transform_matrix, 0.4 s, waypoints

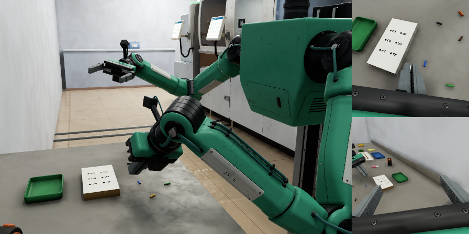R 599 -277 234, 59 80 -11, 80 -55 24, 110. L 586 155 58, 34 -63 -70, -94 -24 -25, 4. Camera 706 833 350, -30 -92 -24, -95 31 0
right matrix: -0.136 0.797 0.588 0.599 0.227 -0.553 0.802 -0.277 0.964 0.242 -0.106 0.234; gripper: 0.110
left matrix: 0.009 -0.939 0.343 0.586 -0.743 -0.237 -0.626 0.155 0.670 -0.249 -0.700 0.058; gripper: 0.004

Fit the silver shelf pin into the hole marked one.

right matrix: -0.137 0.797 0.588 0.599 0.228 -0.553 0.802 -0.277 0.964 0.244 -0.106 0.234
left matrix: -0.270 -0.922 0.278 0.615 -0.879 0.118 -0.462 0.146 0.393 -0.369 -0.842 0.075; gripper: 0.000
